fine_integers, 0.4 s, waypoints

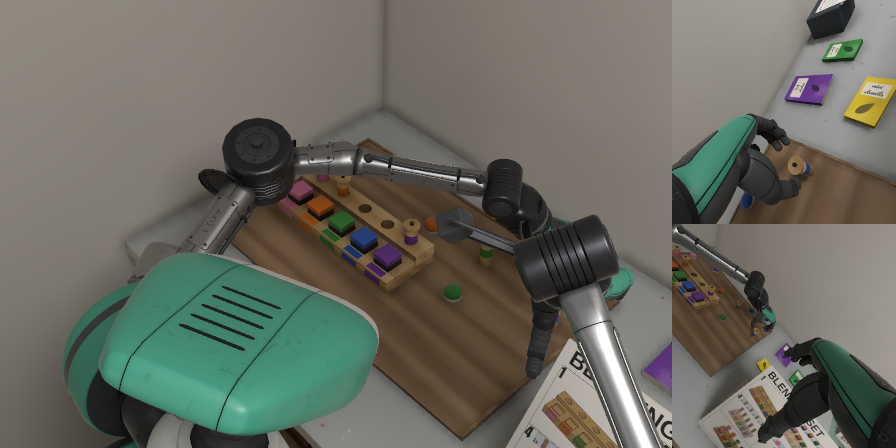R 418 -112 360, 0 -1 -100, 91 42 0, 96, tips 15 -12 123, 21 106 124, 4 106 125, -13 107 122, -28 104 102. L 667 70 94, 0 0 -100, -87 50 0, 47, tips 15 -16 124, 24 -78 125, 6 -78 125, -10 -40 66, -22 -39 60. Base. Camera -60 -443 1009, 40 61 -68, 83 -56 -2
41796,-11193,36027,16950,26387,-80,9600,1495,-1204,12306,2112,10565,12424,395,10632,12533,-1255,10668,12163,-2815,10435,10223,66693,7012,9409,15670,-27201,-4,4672,1482,-1602,12398,2386,-7778,12493,623,-7771,12542,-999,-4031,6581,-2158,-3934,5955,0,0,0

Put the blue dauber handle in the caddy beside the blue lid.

41815,-11215,36013,16954,26390,-78,9600,1492,-1200,12307,2112,10562,12425,393,10631,12533,-1256,10666,12164,-2815,10434,10224,66465,7158,5319,15788,-27130,-7,1940,1486,-3023,12474,2389,-6241,12580,622,-6241,12548,-1004,-4026,6572,-2097,-3949,5867,-2,-3,0
